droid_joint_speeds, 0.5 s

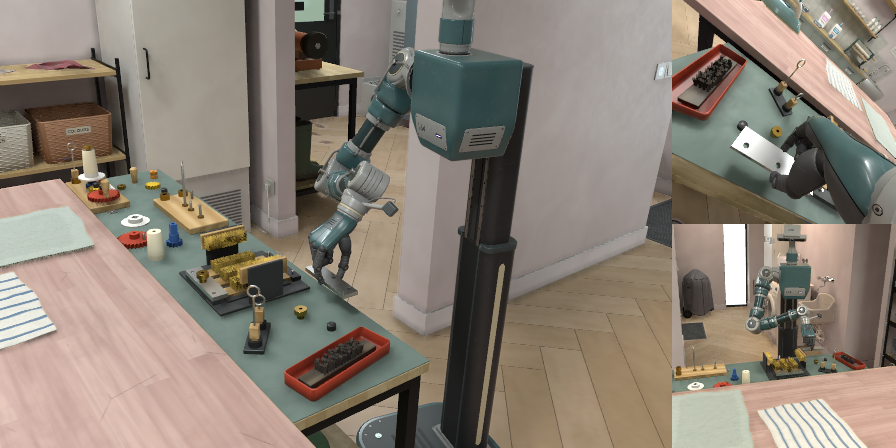R joints 28 16 -71 121 -1 -96 61, 377 97 74, 1 1 -100, 98 21 2, 20, tips 15 22 124, 15 69 125, 7 44 66, -9 40 58, -21 40 53. Torso joints 810. Camera 838 1241 728, -35 -85 -40, -93 37 2

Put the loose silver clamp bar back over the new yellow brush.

[0.06, 0.52, 0.40, 0.31, 0.45, 0.11, -0.18, 0.94, 0.000, 0.000, 0.000, 0.000, 0.000, 0.000, 0.000, 0.002, -0.004, -0.001, 0.002, -0.002, 0.000, 0.001, -0.002, -0.002]
